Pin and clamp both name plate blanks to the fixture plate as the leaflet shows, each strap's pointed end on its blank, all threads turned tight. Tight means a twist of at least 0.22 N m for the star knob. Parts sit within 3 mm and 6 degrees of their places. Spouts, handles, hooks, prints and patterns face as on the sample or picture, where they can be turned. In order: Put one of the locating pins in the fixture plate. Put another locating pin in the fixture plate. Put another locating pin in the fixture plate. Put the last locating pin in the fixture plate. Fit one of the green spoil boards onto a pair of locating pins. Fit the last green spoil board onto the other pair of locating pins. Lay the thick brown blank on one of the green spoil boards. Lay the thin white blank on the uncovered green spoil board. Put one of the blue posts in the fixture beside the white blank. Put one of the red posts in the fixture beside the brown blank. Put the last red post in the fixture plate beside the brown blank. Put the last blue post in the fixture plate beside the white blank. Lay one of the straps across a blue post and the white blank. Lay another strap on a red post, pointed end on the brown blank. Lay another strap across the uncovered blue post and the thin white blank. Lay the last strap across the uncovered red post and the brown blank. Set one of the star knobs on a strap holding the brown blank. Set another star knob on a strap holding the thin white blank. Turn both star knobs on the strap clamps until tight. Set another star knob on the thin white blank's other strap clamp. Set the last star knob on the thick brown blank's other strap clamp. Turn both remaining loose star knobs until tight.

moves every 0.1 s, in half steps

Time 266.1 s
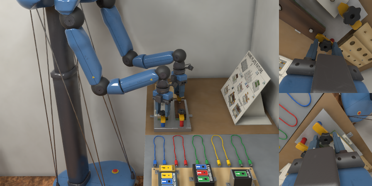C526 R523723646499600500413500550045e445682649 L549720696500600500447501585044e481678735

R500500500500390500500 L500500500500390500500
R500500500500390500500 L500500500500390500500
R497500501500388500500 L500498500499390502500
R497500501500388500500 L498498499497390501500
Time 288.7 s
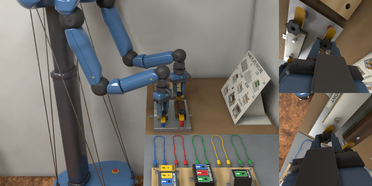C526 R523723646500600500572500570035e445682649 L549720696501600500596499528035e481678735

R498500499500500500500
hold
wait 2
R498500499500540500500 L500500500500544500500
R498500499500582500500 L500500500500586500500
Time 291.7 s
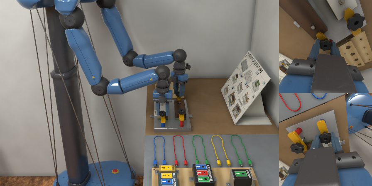C526 R523723646500600500403500524035e445682649 L549720696500600500442500582035e481678735

R498498499500566500500 L499498497498566499500
R498498499500562500500 L499498497498562499500
R498498499500540500500 L498498499498540499500
hold
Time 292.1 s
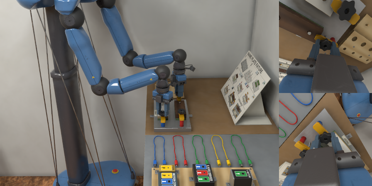C526 R523723646500600500416500554035e445682649 L549720696500600500472500596035e481678735

R500500500500498500500 L500498500500498500500
hold
L498500499500496500500
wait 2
R498500499500508500500 L498498499500510500500
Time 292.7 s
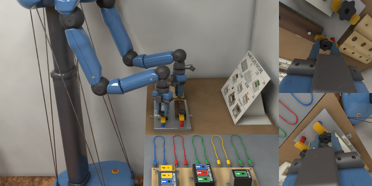C526 R523723646500600500416500554035e445682649 L549720696500600500472500596035e481678735

R498500499500518500500 L498498499500520500500
R498500499500518500500 L500498500500518500500
hold
hold
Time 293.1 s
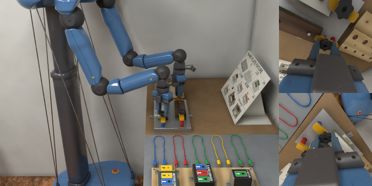C526 R523723646500600500419500559035e445682649 L549720696500600500478500598035e481678735

R500500500500506500512 L500498500500506500512
R500498500
hold
hold
hold
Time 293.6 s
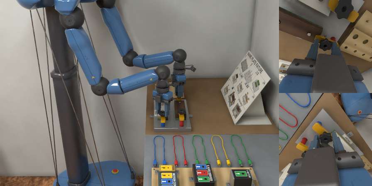C526 R523723646500600500420500560047e445682649 L549720696500600500480500598047e481678735

hold
hold
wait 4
R499500502
hold
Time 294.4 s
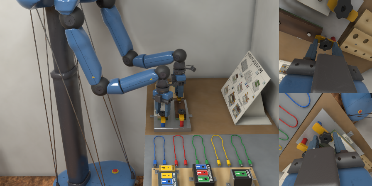C526 R523723646500600500421500561047e445682649 L549720696500600500481500598047e481678735

hold
R500500500
R500498500 L498496499
R500486500 L498486499
R501470498 L500472500
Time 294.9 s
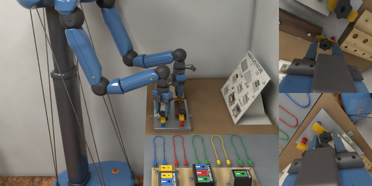C526 R523722646500600500421500561047e445682649 L549719696500600500481500598047e481677735

R501448492499500491500 L502452505497500497500
R502432484498500484500 L503438514495500491500
R502428464498500480500 L503438534493500484500
R502434449496500479500 L505446550491500481500
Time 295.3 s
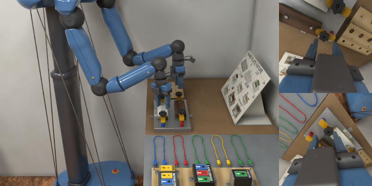C526 R524709642510599499421509561047e444682648 L550707700507600496481505598047e480678737

R501452455496500483500 L505462545493500484500
R501472470497500490500 L502478531497500490500
R502488484 L503492514
hold
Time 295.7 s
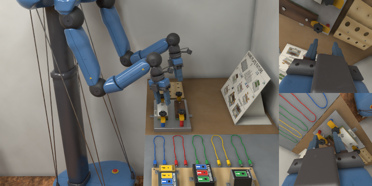C526 R524702635519598497423517561047e443682647 L550701707515599493482510598047e477680741

L502500501500500500500
hold
hold
L498500499
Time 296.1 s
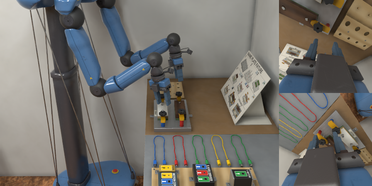C526 R524702635519598497423517561047e444682647 L551702707515599493482510598047e477680741

hold
hold
hold
hold
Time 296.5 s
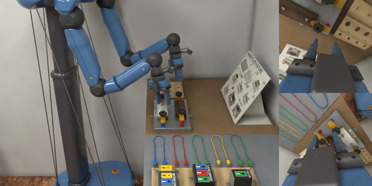C526 R524702635519598497422517561047e444682647 L551702707515599493482510598047e477680741

hold
hold
hold
hold
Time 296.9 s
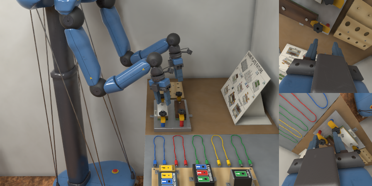C526 R524702635519598497423517561047e444682647 L551702707515599493482510598047e477680741

hold
hold
hold
hold
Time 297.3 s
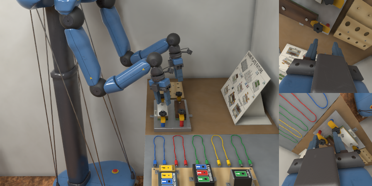C526 R524702635519598497423517561047e444682647 L551702707515599493482510598047e477680741

done
